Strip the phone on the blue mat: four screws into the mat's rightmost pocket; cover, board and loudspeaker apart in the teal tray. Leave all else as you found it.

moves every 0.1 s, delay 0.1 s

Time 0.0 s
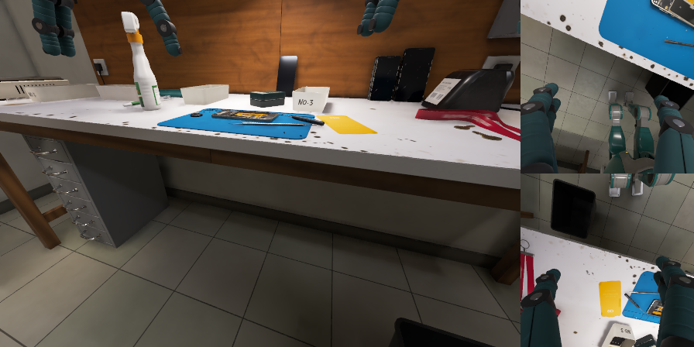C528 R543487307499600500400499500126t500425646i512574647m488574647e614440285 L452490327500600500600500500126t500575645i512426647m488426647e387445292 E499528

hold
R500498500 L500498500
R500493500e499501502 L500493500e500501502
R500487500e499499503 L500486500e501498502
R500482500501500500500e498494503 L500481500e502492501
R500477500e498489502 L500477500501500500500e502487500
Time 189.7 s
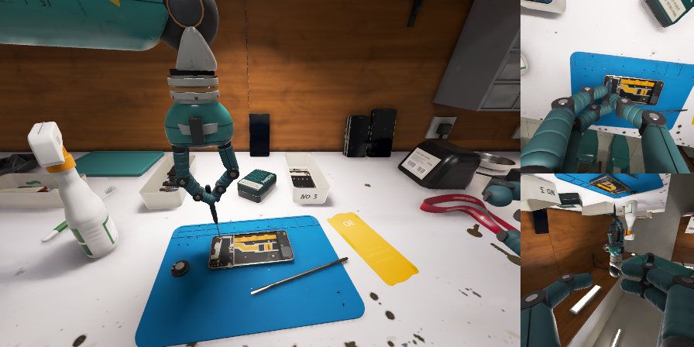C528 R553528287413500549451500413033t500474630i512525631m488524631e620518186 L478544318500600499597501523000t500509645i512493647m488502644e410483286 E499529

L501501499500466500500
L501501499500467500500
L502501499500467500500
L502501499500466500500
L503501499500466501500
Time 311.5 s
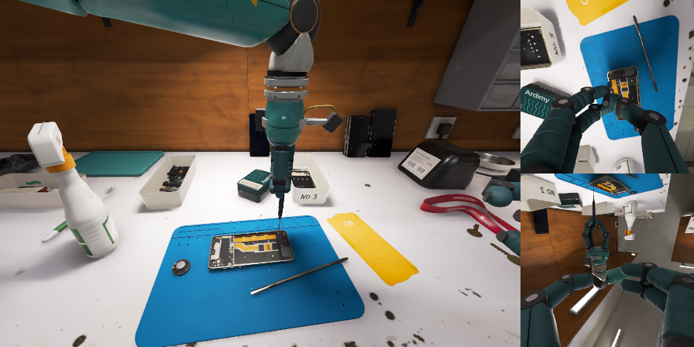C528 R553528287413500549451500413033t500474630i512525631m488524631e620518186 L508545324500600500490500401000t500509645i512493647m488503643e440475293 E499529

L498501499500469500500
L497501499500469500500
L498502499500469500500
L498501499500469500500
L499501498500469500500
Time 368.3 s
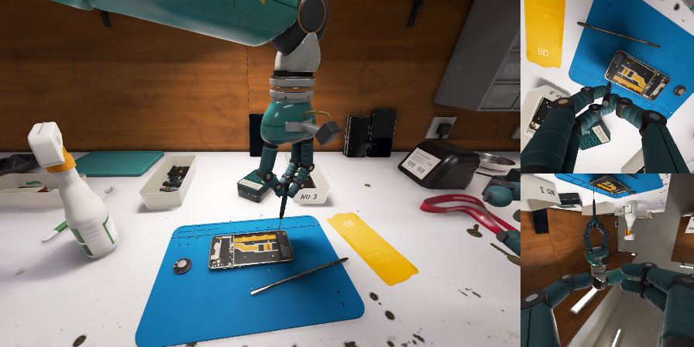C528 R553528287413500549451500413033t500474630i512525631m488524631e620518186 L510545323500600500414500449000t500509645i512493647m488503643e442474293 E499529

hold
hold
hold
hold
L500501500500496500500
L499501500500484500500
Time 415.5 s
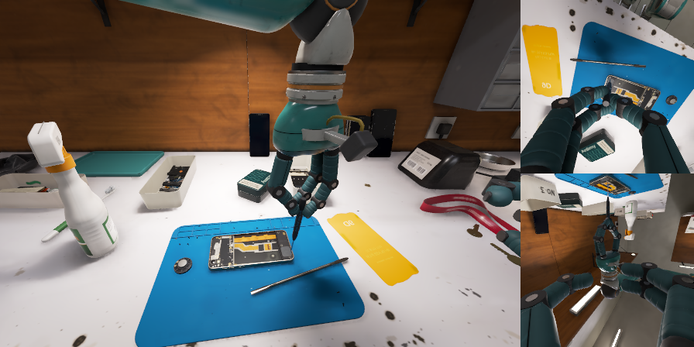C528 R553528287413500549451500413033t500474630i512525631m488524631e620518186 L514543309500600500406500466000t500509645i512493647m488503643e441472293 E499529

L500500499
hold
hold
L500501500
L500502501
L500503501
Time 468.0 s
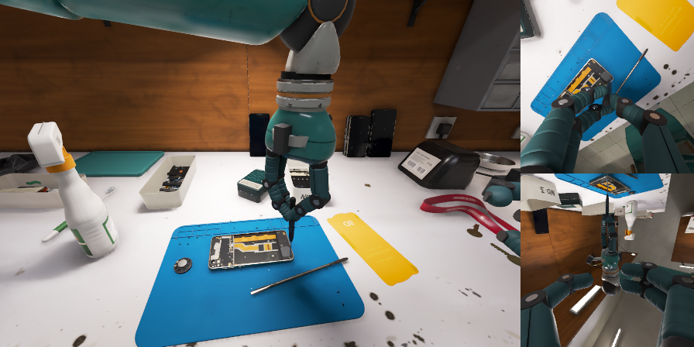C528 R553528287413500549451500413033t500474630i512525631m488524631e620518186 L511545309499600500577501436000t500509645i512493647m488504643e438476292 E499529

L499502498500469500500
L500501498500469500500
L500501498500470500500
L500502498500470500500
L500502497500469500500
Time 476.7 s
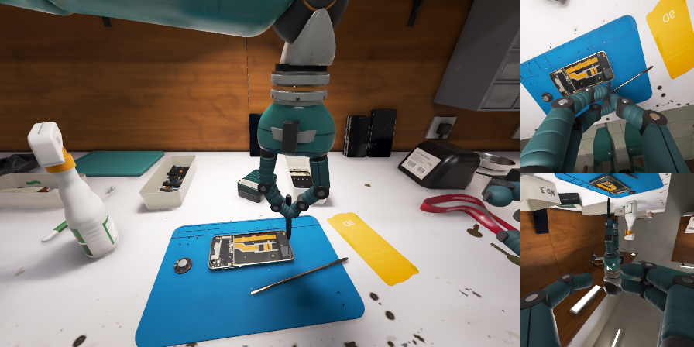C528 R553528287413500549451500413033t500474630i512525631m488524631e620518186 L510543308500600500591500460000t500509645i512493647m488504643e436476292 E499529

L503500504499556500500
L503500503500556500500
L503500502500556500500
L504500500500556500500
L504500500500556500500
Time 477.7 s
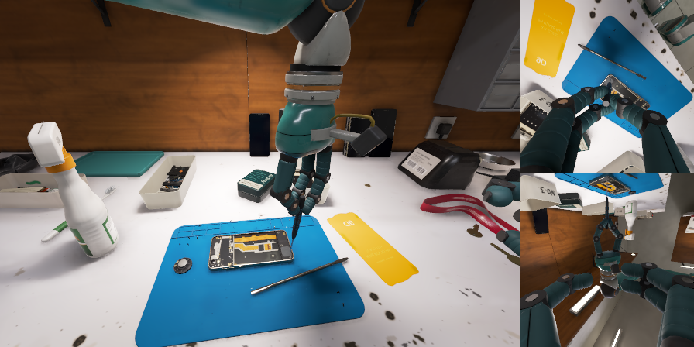C528 R553528287413500549451500413033t500474630i512525631m488524631e620518186 L513543309500600500419500441000t500509645i512493647m488504643e441472293 E499529

L501499499500512500500
hold
hold
hold
L500501500
L500503499
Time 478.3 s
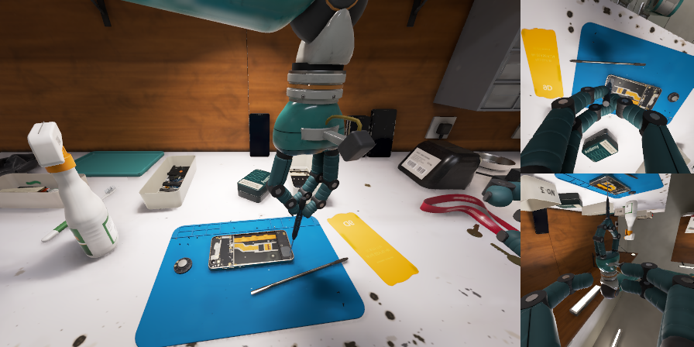C528 R553528287413500549451500413033t500474630i512525631m488524631e620518186 L514543309500600500406500467000t500509645i512493647m488504643e441472293 E499529

L500504499
L500503499
L500502500
L500502500
L500502500
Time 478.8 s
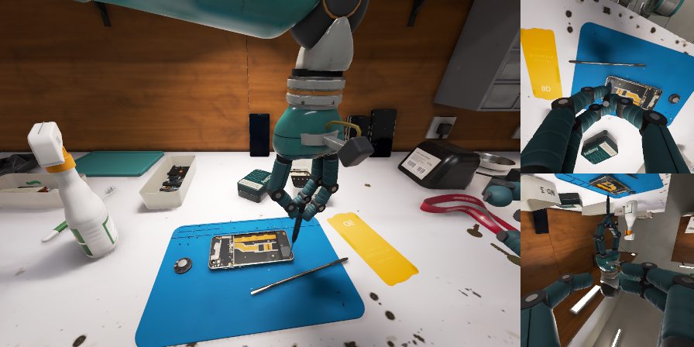C528 R553528287413500549451500413033t500474630i512525631m488524631e620518186 L514544308500600500406500467000t500509645i512493647m488504643e441473293 E499529

L500502500
L500502500
L500500500
hold
hold
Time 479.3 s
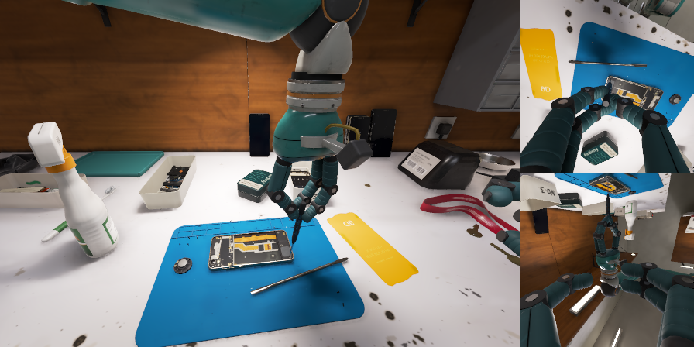C528 R553528287413500549451500413033t500474630i512525631m488524631e620518186 L514545308500600500406500467000t500509645i512493647m488504643e441473293 E499529

hold
hold
hold
hold
hold
L500499500
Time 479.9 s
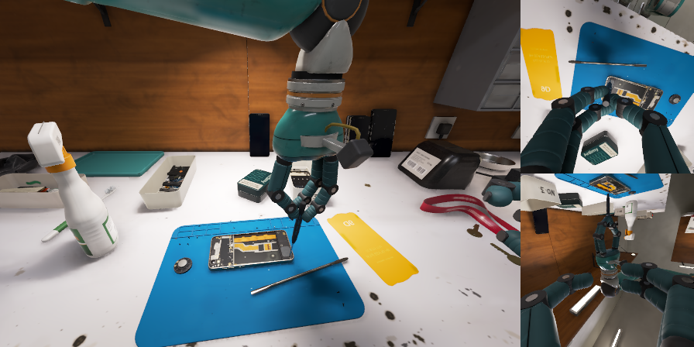C528 R553528287413500549451500413033t500474630i512525631m488524631e620518186 L514545308500600500406500467000t500509645i512493647m488504643e441473293 E499529

L500498500
L501499500
L501501500
L500503500
hold
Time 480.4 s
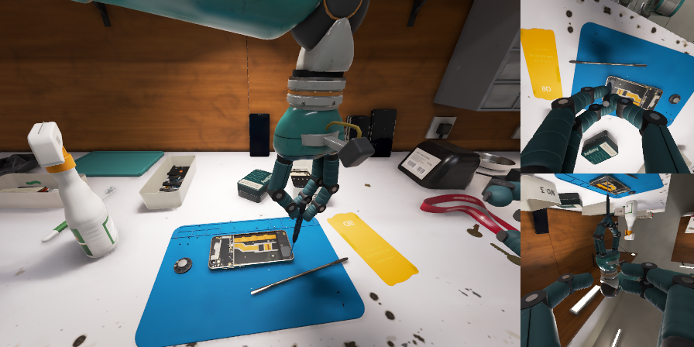C528 R553528287413500549451500413033t500474630i512525631m488524631e620518186 L514545308500600500406500467000t500509645i512493647m488504643e441473293 E499529

L500502500
L500502500
L500503500t500488495i500517492
L500500500
hold
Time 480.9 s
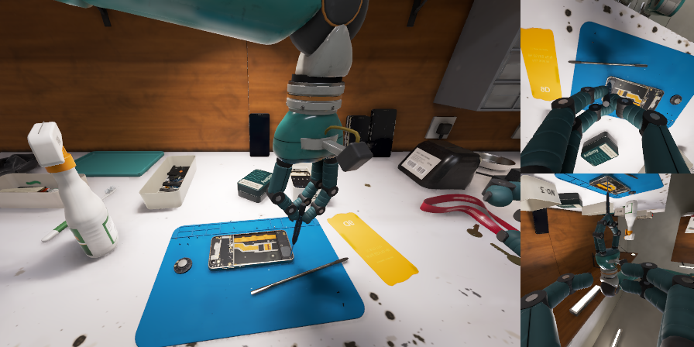C528 R553528287413500549451500413033t500474630i512525631m488524631e620518186 L514546308500600500406500467000t500509645i512493647m488504643e441474293 E499529

hold
hold
hold
hold
hold
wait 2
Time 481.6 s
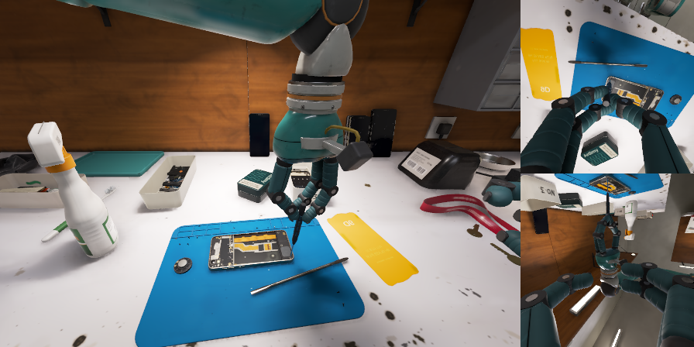C528 R553528287413500549451500413033t500474630i512525631m488524631e620518186 L514545308500600500406500467000t500509645i512493647m488504643e441473293 E499529

hold
hold
L500500500
L500496500
L500492500
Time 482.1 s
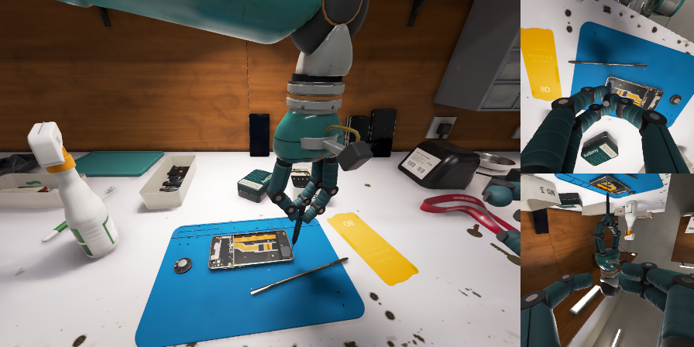C528 R553528287413500549451500413033t500474630i512525631m488524631e620518186 L514545308500600500406500467000t500509645i512493647m488504643e441473293 E499529

L500493500
L500497500
hold
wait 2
L499500498
L498501496
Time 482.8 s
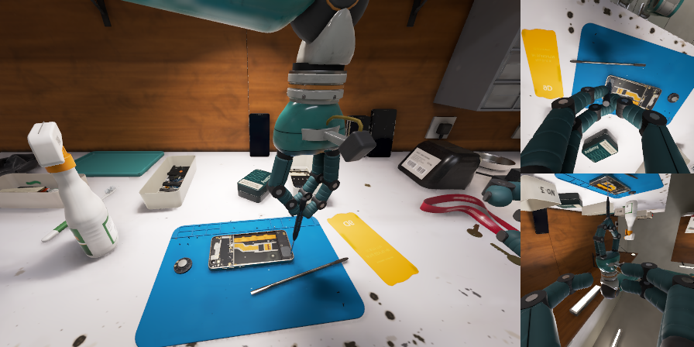C528 R553528287413500549451500413033t500474630i512525631m488524631e620518186 L514543308500600500406500467000t500509645i512493647m488504643e441472293 E499529

hold
hold
hold
L499501500
L499502500
L499503500
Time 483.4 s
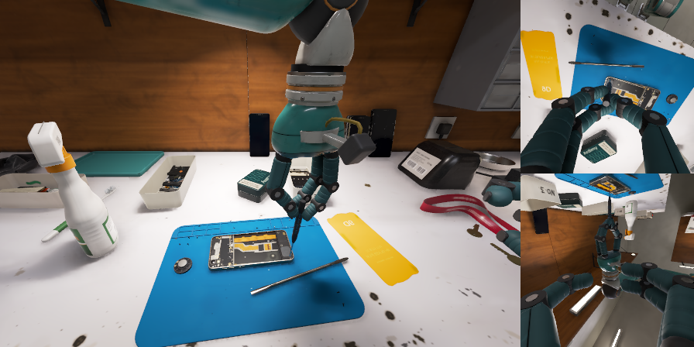C528 R553528287413500549451500413033t500474630i512525631m488524631e620518186 L513543307500600500406500467000t500509645i512493647m488504643e440472293 E499529

L500503500
L500503500
L500502500
L500502500
L500502500
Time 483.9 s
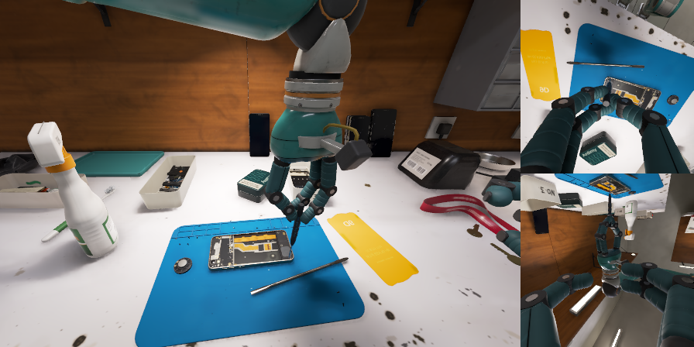C528 R553528287413500549451500413033t500474630i512525631m488524631e620518186 L513545307500600500406500467000t500509645i512493647m488504643e440473293 E499529

L500502500
L500500500
hold
hold
hold
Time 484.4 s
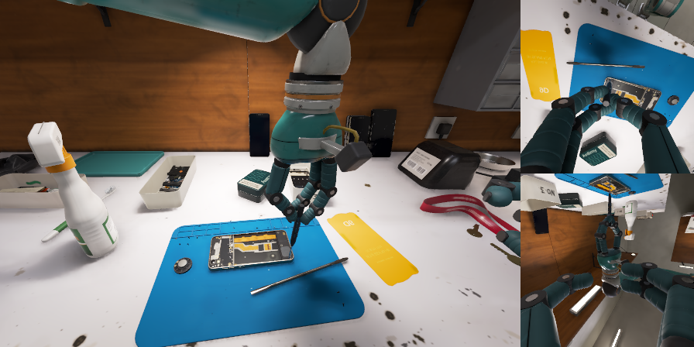C528 R553528287413500549451500413033t500474630i512525631m488524631e620518186 L513545307500600500406500467000t500509645i512493647m488504643e440473293 E499529

hold
hold
hold
hold
hold
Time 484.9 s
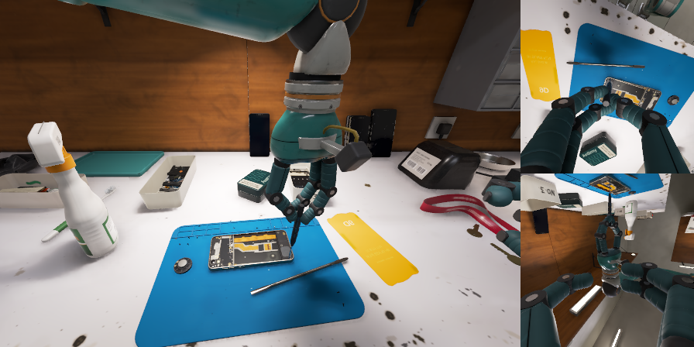C528 R553528287413500549451500413033t500474630i512525631m488524631e620518186 L513545307500600500406500467000t500509645i512493647m488504643e440473293 E499529

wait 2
L500499500
L500498500
L500499500
L500501500
L500503500
L500503500
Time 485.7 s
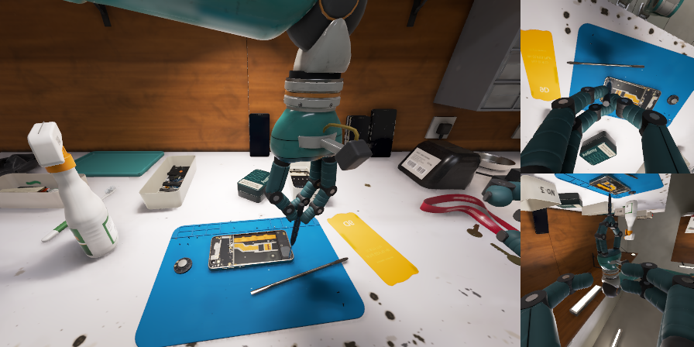C528 R553528287413500549451500413033t500474630i512525631m488524631e620518186 L513545307500600500406500467000t500509645i512493647m488504643e440473293 E499529

L500500500
hold
hold
hold
hold
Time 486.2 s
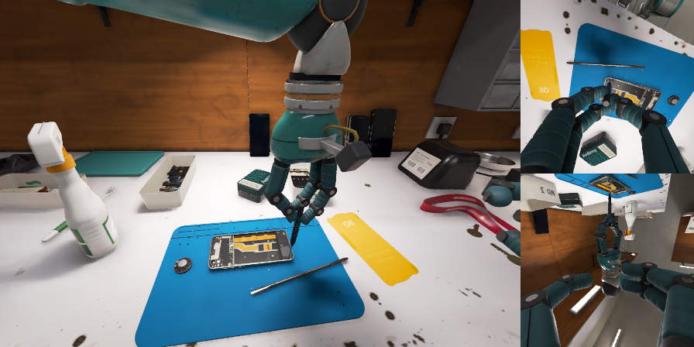C528 R553528287413500549451500413033t500474630i512525631m488524631e620518186 L513545307500600500406500467000t500509645i512493647m488504643e440473293 E499529

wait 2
L500500500
L500499500
hold
L501500500
L501501500
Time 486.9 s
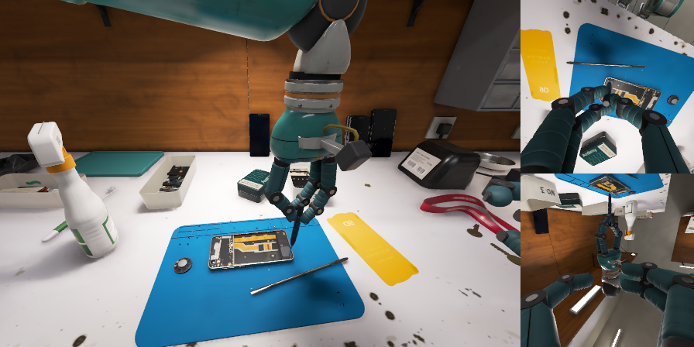C528 R553528287413500549451500413033t500474630i512525631m488524631e620518186 L513545307500600500406500467000t500509645i512493647m488504643e440473293 E499529

L500502500
L500503500
L500500500
hold
hold
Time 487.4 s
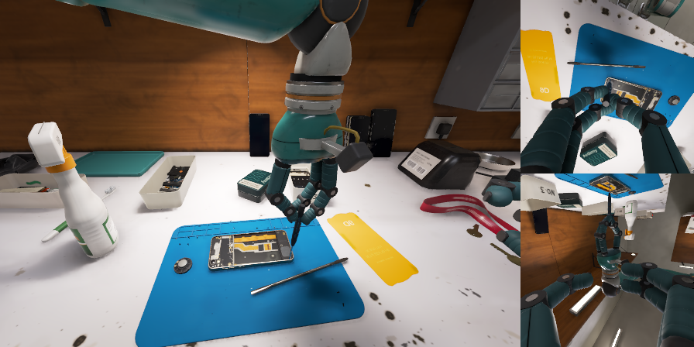C528 R553528287413500549451500413033t500474630i512525631m488524631e620518186 L513545307500600500406500467000t500509645i512493647m488504643e441473293 E499529

hold
hold
hold
L500496500
L500493500
L500494500
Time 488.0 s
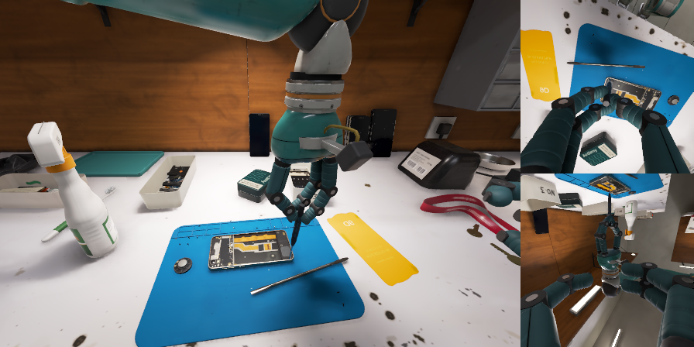C528 R553528287413500549451500413033t500474630i512525631m488524631e620518186 L513545307500600500406500467000t500509645i512493647m488504643e440473293 E499529

hold
hold
hold
L500500502
L501500504
L501500503
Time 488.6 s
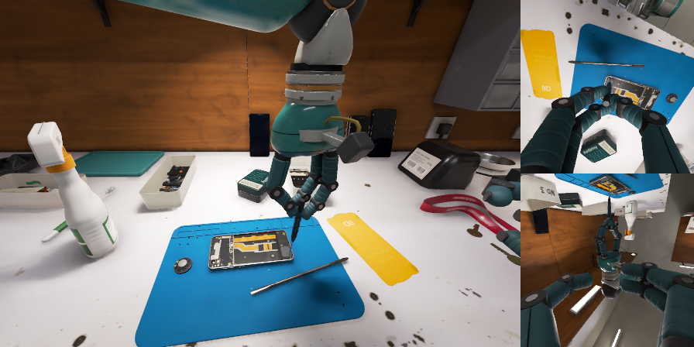C528 R553528287413500549451500413033t500474630i512525631m488524631e620518186 L513543308500600500406500467000t500509645i512493647m488504643e440472293 E499529

hold
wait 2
L500502500t500487494i500516493
L500504500
L500504500
L500503500
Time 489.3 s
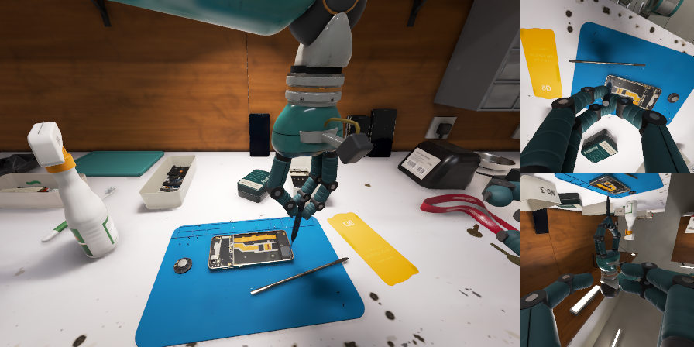C528 R553528287413500549451500413033t500474630i512525631m488524631e620518186 L513544309500600500406500467000t500509645i512493647m488504643e441472293 E499529

L500502500
L500502500
L500502500
L500502500
L500500500
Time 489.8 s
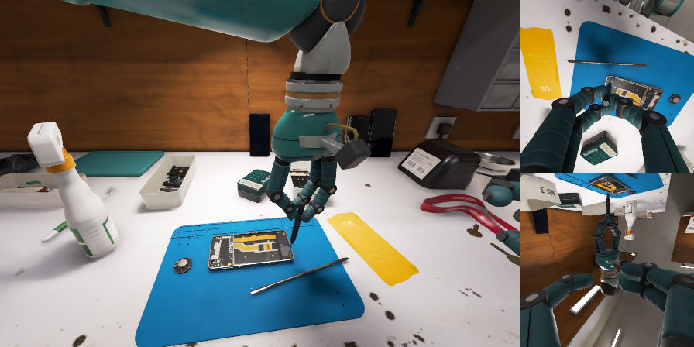C528 R553528287413500549451500413033t500474630i512525631m488524631e620518186 L513545309500600500406500467000t500509645i512493647m488504643e441473293 E499529

hold
hold
hold
hold
hold
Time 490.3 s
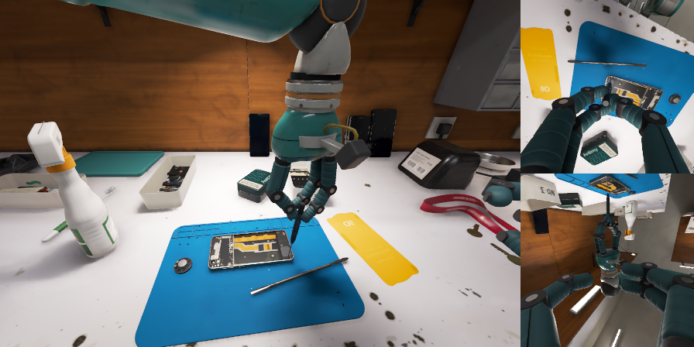C528 R553528287413500549451500413033t500474630i512525631m488524631e620518186 L513545309500600500406500467000t500509645i512493647m488504643e441473293 E499529

L500496500
L500493500
L500494500
hold
hold
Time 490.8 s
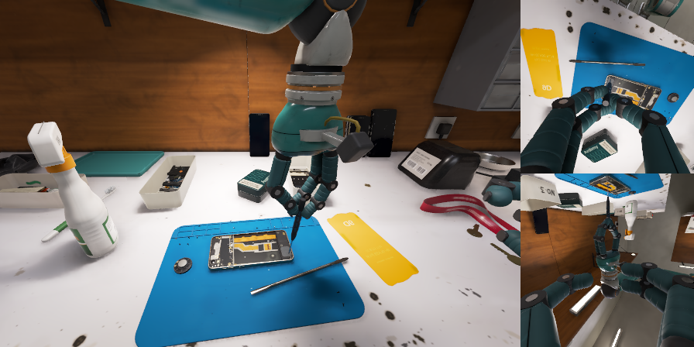C528 R553528287413500549451500413033t500474630i512525631m488524631e620518186 L513543308500600500406500467000t500509645i512493647m488504643e441472293 E499529

hold
hold
L500500502500499500500
L498500510500494500500
L496500519500489500500
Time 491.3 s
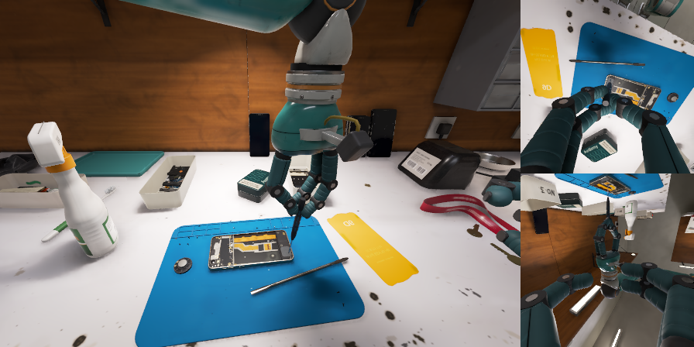C528 R553528287413500549451500413033t500474630i512525631m488524631e620518186 L513543309500600500406500466000t500509645i512493647m488504643e441472293 E499529

L495500522500487500500
L495500523500487500500
L495500523500487500500
L496501522500488500500
L498501512501493500500i500517491
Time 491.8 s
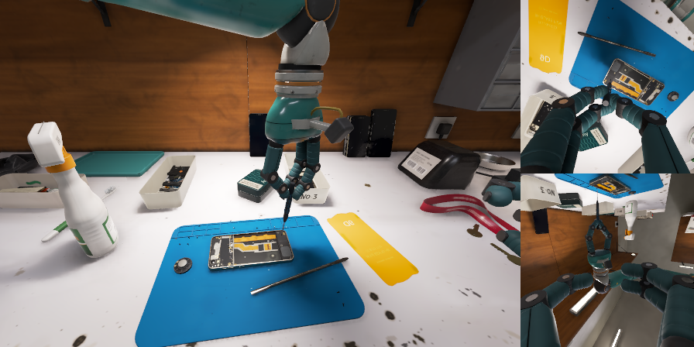C528 R553528287413500549451500413033t500474630i512525631m488524631e620518186 L511543320500600499416500446000t500509645i512493647m488504643e442472293 E499529

L499500504501497500500
hold
L500500500500500500500
L500500500
L498500499
L496500499
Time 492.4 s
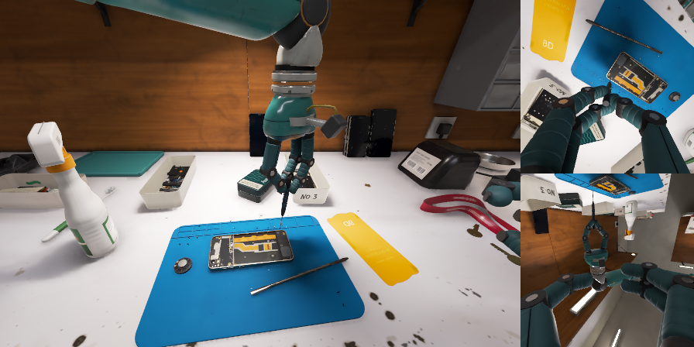C528 R553528287413500549451500413033t500474630i512525631m488524631e620518186 L511543324500600500420500440000t500509645i512493647m488504643e443473293 E499529

hold
hold
hold
hold
L500502500
L500503499
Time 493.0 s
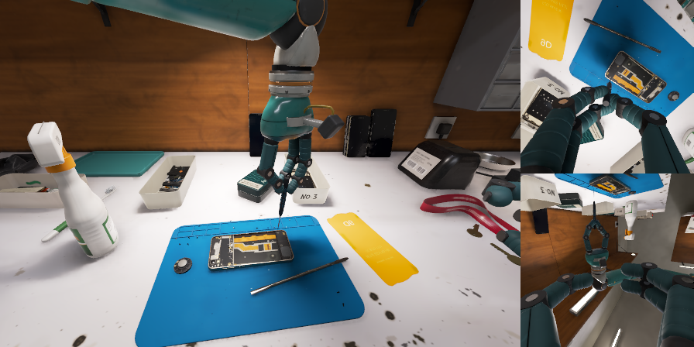C528 R553528287413500549451500413033t500474630i512525631m488524631e620518186 L509543323500600500420500440000t500509645i512493647m488504643e442473293 E499529

L500503499
L501502500
L501502500
L500502500
L500502500
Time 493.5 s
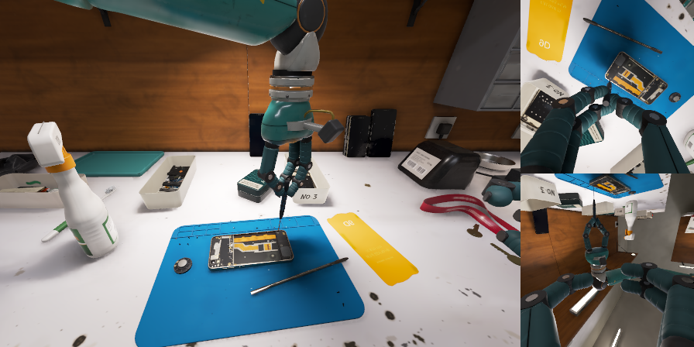C528 R553528287413500549451500413033t500474630i512525631m488524631e620518186 L510545323500600500420500440000t500509645i512493647m488504643e442473293 E499529

L500500500
hold
hold
hold
hold
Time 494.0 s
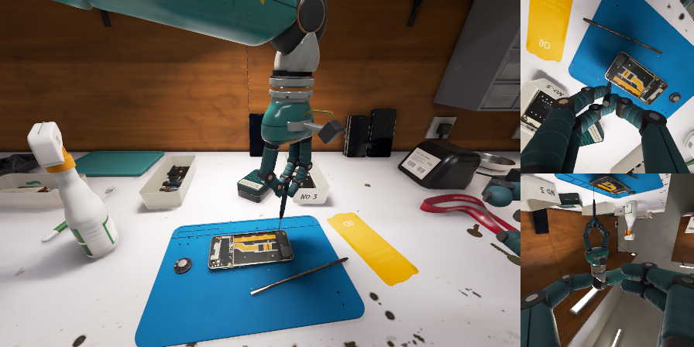C528 R553528287413500549451500413033t500474630i512525631m488524631e620518186 L510545323500600500420500440000t500509645i512493647m488504643e442473293 E499529

hold
hold
hold
hold
hold
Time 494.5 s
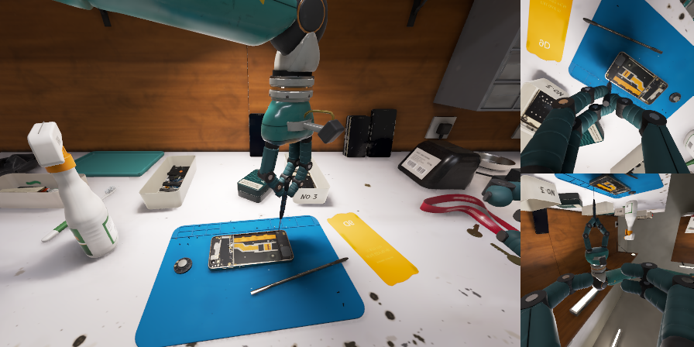C528 R553528287413500549451500413033t500474630i512525631m488524631e620518186 L510545323500600500420500440000t500509645i512493647m488504643e442473293 E499529

hold
hold
hold
L500497500
L500494500
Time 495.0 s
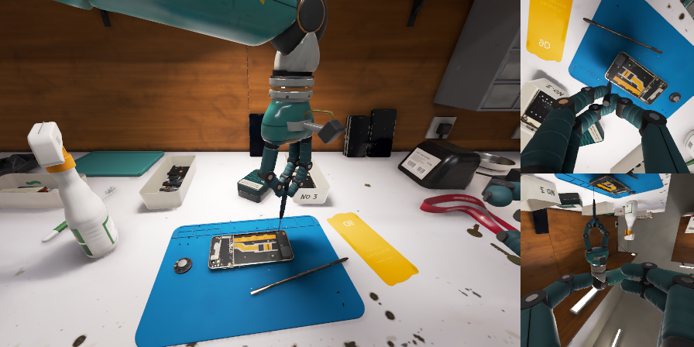C528 R553528287413500549451500413033t500474630i512525631m488524631e620518186 L510545323500600500420500440000t500509645i512493647m488504643e442473293 E499529

hold
hold
hold
hold
L500501500
L499502501
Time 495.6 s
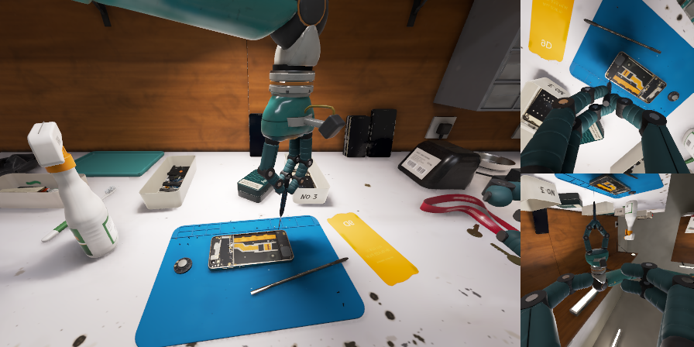C528 R553528287413500549451500413033t500474630i512525631m488524631e620518186 L510543323500600500420500440000t500509645i512493647m488504643e442473293 E499529

L499503501
L500503500
hold
L500502500
L500502500
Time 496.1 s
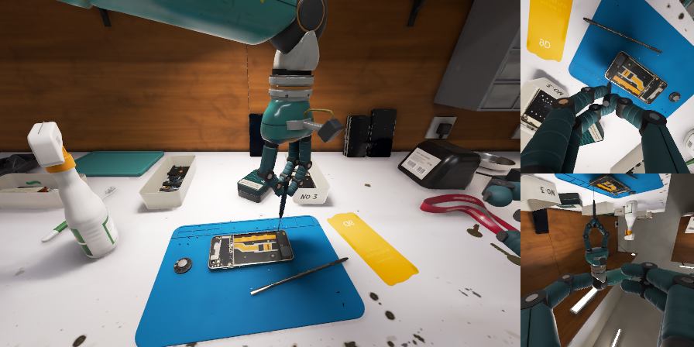C528 R553528287413500549451500413033t500474630i512525631m488524631e620518186 L510544323500600500420500440000t500509645i512493647m488504643e442473293 E499529

L500503500
L500500500
hold
hold
hold
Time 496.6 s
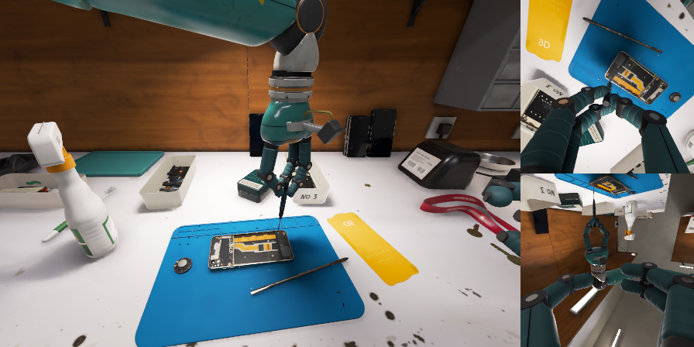C528 R553528287413500549451500413033t500474630i512525631m488524631e620518186 L510545323500600500420500440000t500509645i512493647m488504643e442473293 E499529

hold
hold
hold
hold
L500500500500499500500
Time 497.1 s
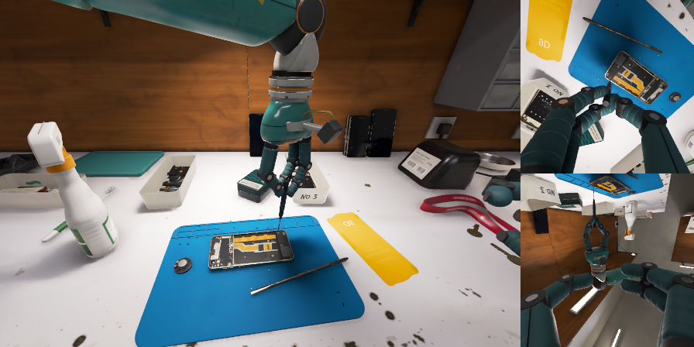C528 R553528287413500549451500413033t500474630i512525631m488524631e620518186 L510545323500600500420500440000t500509645i512493647m488504643e442473293 E499529

L500501500500493500500
L499501501500486500500
L499501501500483500500
L499502501500483500500
L499501500500483500500
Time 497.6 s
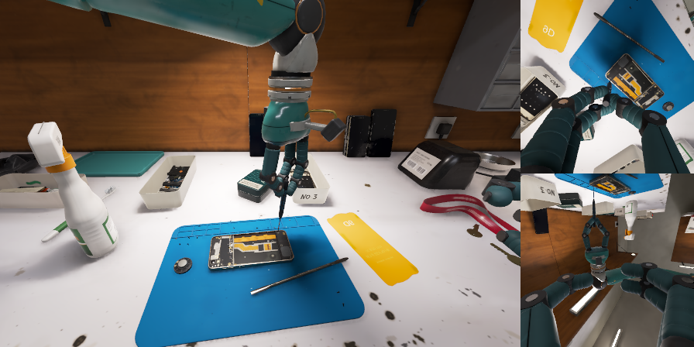C528 R553528287413500549451500413033t500474630i512525631m488524631e620518186 L509545324500600500434500425000t500509645i512493647m488504643e442474293 E499529

L499501500500483500500
L498502500500482500500
L498501501500482500500
L498501500500483500500
L499501500500483500500
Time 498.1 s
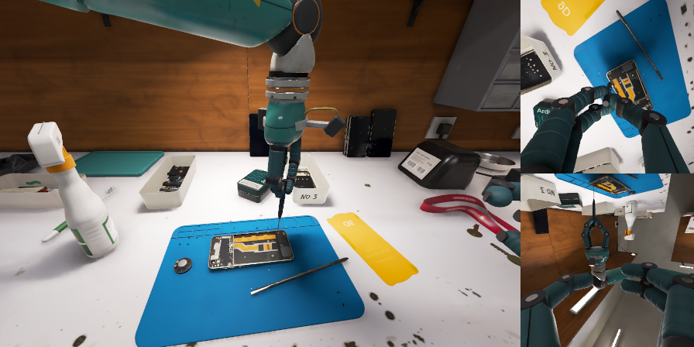C528 R553528287413500549451500413033t500474630i512525631m488524631e620518186 L509545324500600500462500408000t500509645i512493647m488504643e441474293 E499529

L499501500500483500500
L498501500500483500500
L498501500500483500500
L499501500500482501500
L499501500500482501500
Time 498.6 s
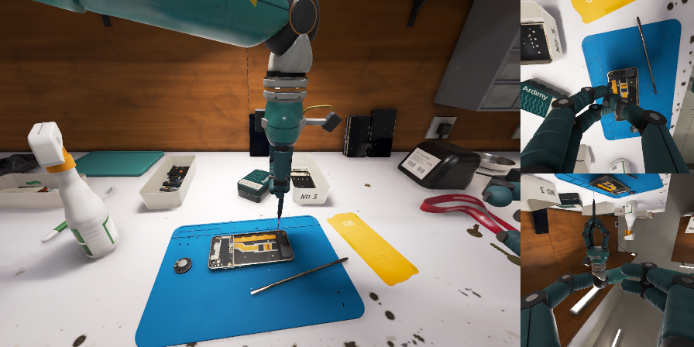C528 R553528287413500549451500413033t500474630i512525631m488524631e620518186 L508545324500600500493500400000t500509645i512493647m488504643e440474293 E499529

L499501500500483500500
L498501500500483500500
L498501500500483500500
L498501499500483500500
L499501499500482500500
